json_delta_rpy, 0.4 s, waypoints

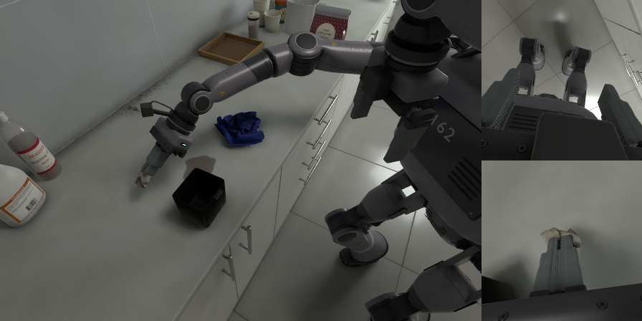R 758 -202 87, 70 33 -63, 43 -90 1, 2. L 342 -6 287, 0 0 -100, 0 -100 0, 94. Camera 617 265 599, -12 -64 -76, -97 22 -4

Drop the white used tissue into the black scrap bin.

{"right": {"position": {"x": -50.9, "y": 31.4, "z": 52.2}, "rotation": {"roll": -4.7, "pitch": 10.6, "yaw": -2.2}, "grip": 0.00}, "left": {"position": {"x": -0.1, "y": 0.1, "z": 0.1}}}
